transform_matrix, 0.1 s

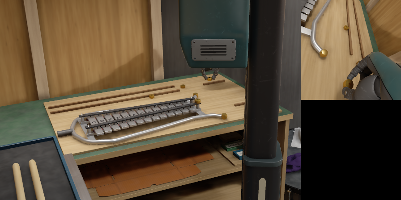R 74 -706 74, 2 0 -100, 100 9 2, 6, tips 15 33 124, 16 64 125, 6 44 65, -9 40 58, -21 41 53. Base. Camera -10 1125 692, 18 -91 -37, -98 -17 -5
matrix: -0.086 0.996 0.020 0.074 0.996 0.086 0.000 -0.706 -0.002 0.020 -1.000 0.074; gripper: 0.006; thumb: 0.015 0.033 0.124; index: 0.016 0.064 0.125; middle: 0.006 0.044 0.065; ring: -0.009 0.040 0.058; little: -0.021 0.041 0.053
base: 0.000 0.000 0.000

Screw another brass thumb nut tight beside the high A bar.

matrix: -0.341 0.940 0.020 0.082 0.940 0.341 0.006 -0.676 -0.001 0.021 -1.000 0.097; gripper: 0.000; thumb: 0.016 0.046 0.120; index: 0.017 0.051 0.122; middle: 0.006 0.045 0.063; ring: -0.010 0.041 0.056; little: -0.021 0.042 0.051
